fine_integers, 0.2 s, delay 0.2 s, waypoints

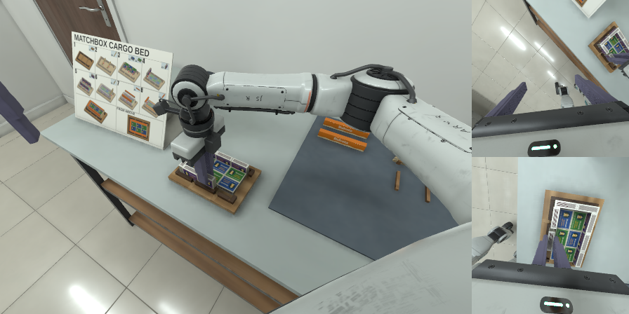R 492 -86 68, 0 1 -100, 61 -79 -1, 14. L 492 239 307, 0 0 -100, 0 -100 0, 128. Base. Head -22 48. Camera 143 -30 529, 62 -25 -74, -37 -93 0
49224,-8622,6818,-29691,-10080,-27,1432,49177,23891,30663,31404,21,-8,12800,0,0,0,-3840,8394

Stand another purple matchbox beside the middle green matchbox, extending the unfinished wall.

49705,-9032,6618,-29807,-9857,-26,1232,49127,23915,30654,31405,21,-9,12800,0,5,1,-3860,8397
